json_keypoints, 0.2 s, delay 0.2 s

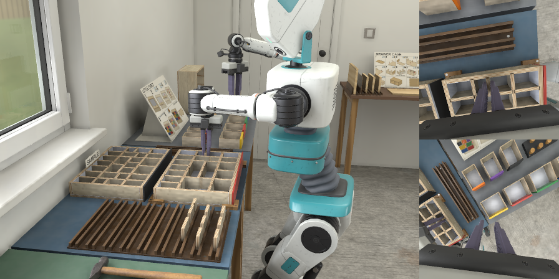R 400 -379 239, 0 0 -100, -45 -89 0, 30. L 440 -116 50, 0 0 -100, -98 -20 0, 9. Base. Camera -151 1438 666, 33 -89 -32, -94 -35 0
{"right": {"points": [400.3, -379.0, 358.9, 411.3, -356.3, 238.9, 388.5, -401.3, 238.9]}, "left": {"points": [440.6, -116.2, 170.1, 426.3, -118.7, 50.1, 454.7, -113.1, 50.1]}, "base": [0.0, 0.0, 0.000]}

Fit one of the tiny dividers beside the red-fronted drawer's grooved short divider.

{"right": {"points": [400.2, -379.0, 358.9, 411.2, -356.3, 238.9, 388.4, -401.3, 238.9]}, "left": {"points": [440.3, -116.1, 156.6, 415.8, -120.7, 36.6, 464.8, -111.0, 36.6]}}
